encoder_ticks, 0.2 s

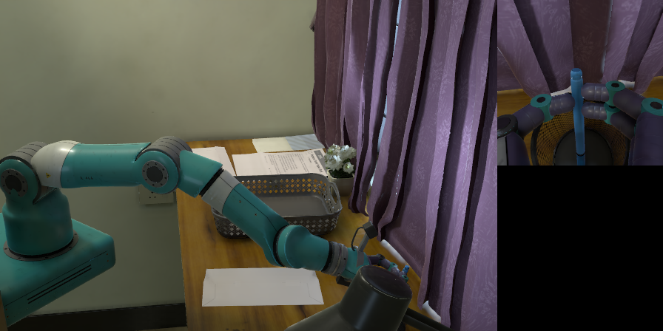R joints 71 73 53 119 29 -54, 367 -660 116, 61 -72 -33, -77 -64 0, 4, tips 0 -11 108, 10 7 109, -10 7 109. Torso joints 508. Camera -574 -1006 755, 74 55 -40, 60 -80 0
2857,2873,2655,3405,2377,1435,4,0,-11,108,10,7,109,-10,7,109,508

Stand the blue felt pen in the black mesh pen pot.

2857,2874,2654,3405,2377,1435,0,0,-9,107,10,5,107,-10,5,108,508
